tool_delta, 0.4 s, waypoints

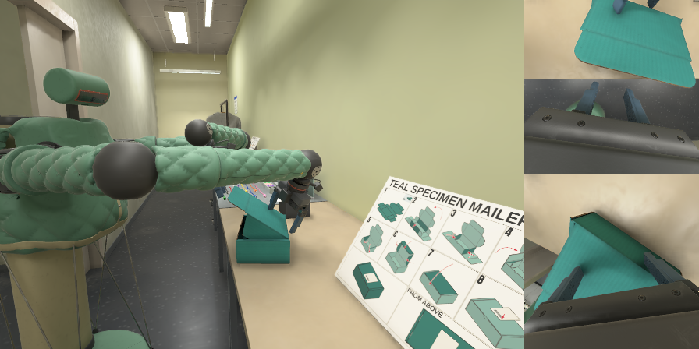R 62 306 917, -34 89 29, 56 44 -70, 109. L -139 224 943, 32 95 -1, -1 0 -100, 46. Base. Camera 404, 0 17 99, 100 1 0

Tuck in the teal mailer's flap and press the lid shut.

R500502503498501500499 L505525502501466500500 B500500500
